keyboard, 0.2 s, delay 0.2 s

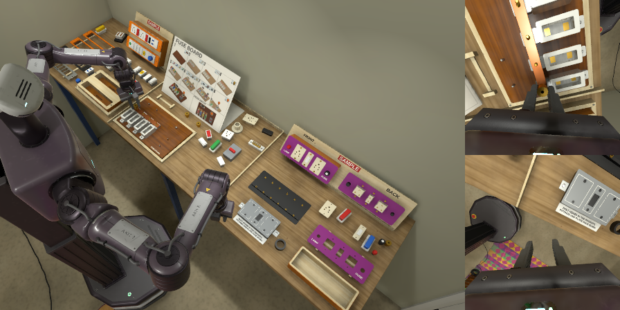R -48 1137 443, 0 100 0, 98 0 -19, 37. L -475 1210 1053, 0 100 0, -88 0 -48, 20. Base. Camera 1270, 0 85 53, 100 0 0

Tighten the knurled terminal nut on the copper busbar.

L> z15
